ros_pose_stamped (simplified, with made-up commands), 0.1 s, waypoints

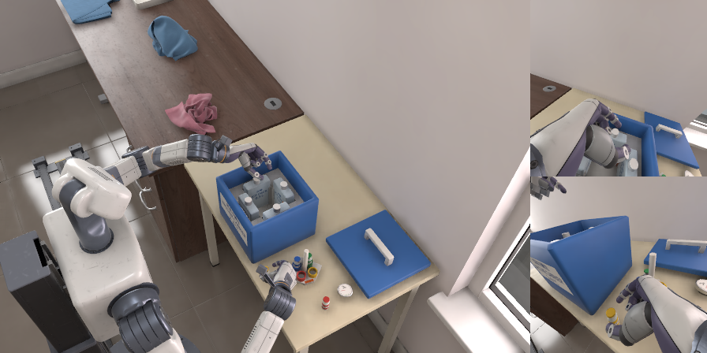R 483 -67 64, -18 68 -71, 97 25 0, 25, tips 15 19 125, 15 74 126, 7 44 74, -10 40 66, -22 39 60. L 580 132 289, 38 -66 -65, -87 -50 0, 20, tips 15 -22 124, 15 -71 125, 6 -43 74, -10 -41 66, -21 -39 59. Base. Camera 62 -807 1557, 31 56 -77, 87 -49 -1
right_pose: {position: {x: 0.4828, y: -0.0674, z: 0.0637}, orientation: {x: -0.566, y: -0.731, z: -0.232, w: 0.303}}
right_gripper: {position: 0.0248}
right_thumb: {thumb_x: 0.0148, thumb_y: 0.0193, thumb_z: 0.1245}
right_index: {index_x: 0.0149, index_y: 0.0744, index_z: 0.1259}
right_middle: {middle_x: 0.0065, middle_y: 0.0438, middle_z: 0.0743}
right_ring: {ring_x: -0.0097, ring_y: 0.0401, ring_z: 0.0658}
right_little: {little_x: -0.0215, little_y: 0.0392, little_z: 0.0596}
left_pose: {position: {x: 0.5801, y: 0.1317, z: 0.2894}, orientation: {x: 0.786, y: -0.454, z: 0.363, w: 0.213}}
left_gripper: {position: 0.0198}
left_thumb: {thumb_x: 0.0150, thumb_y: -0.0223, thumb_z: 0.1243}
left_index: {index_x: 0.0153, index_y: -0.0709, index_z: 0.1251}
left_middle: {middle_x: 0.0063, middle_y: -0.0434, middle_z: 0.0737}
left_ring: {ring_x: -0.0103, ring_y: -0.0406, ring_z: 0.0657}
left_little: {little_x: -0.0214, little_y: -0.0388, little_z: 0.0595}
base: {forward: 0.0000, left: 0.0000, turn_left: 0.000}

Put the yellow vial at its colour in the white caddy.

right_pose: {position: {x: 0.4823, y: -0.0630, z: 0.0528}, orientation: {x: -0.566, y: -0.732, z: -0.231, w: 0.300}}
right_gripper: {position: 0.0230}
right_thumb: {thumb_x: 0.0149, thumb_y: 0.0222, thumb_z: 0.1245}
right_index: {index_x: 0.0149, index_y: 0.0708, index_z: 0.1259}
right_middle: {middle_x: 0.0065, middle_y: 0.0434, middle_z: 0.0740}
right_ring: {ring_x: -0.0099, ring_y: 0.0404, ring_z: 0.0657}
right_little: {little_x: -0.0212, little_y: 0.0393, little_z: 0.0589}
left_pose: {position: {x: 0.5793, y: 0.1315, z: 0.2903}, orientation: {x: 0.786, y: -0.454, z: 0.363, w: 0.213}}
left_gripper: {position: 0.0203}
left_thumb: {thumb_x: 0.0156, thumb_y: -0.0226, thumb_z: 0.1242}
left_index: {index_x: 0.0152, index_y: -0.0705, index_z: 0.1251}
left_middle: {middle_x: 0.0062, middle_y: -0.0435, middle_z: 0.0739}
left_ring: {ring_x: -0.0104, ring_y: -0.0406, ring_z: 0.0652}
left_little: {little_x: -0.0211, little_y: -0.0394, little_z: 0.0589}
base: {forward: 0.0000, left: 0.0001, turn_left: 0.000}
